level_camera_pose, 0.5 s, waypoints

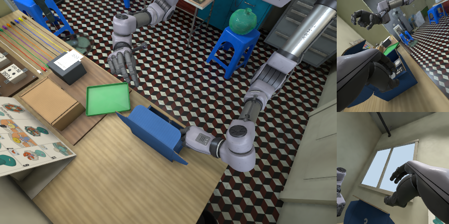R -85 423 320, 34 32 -88, -11 -92 -38, 48, tips 15 15 125, 23 78 126, 5 78 125, -11 40 66, -27 38 59. L 115 620 195, -27 96 13, 77 29 -57, 20, tips 15 -30 124, 22 -64 126, 5 -64 125, -12 -41 58, -28 -40 52. Base. Camera 1506, 5 89 45, 100 -6 0
R479606330534532412489408462048t500500500i500500500m500500500r500500500l500500500 L529655299473596513577529443020t500500500i500500500m500500500r500500500l500500500 B500500500

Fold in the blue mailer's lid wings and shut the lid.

R473612323551552432508418443048l500500499 L536633284462590522577544454048t500515501i501486500m500487501r500501507l500502507
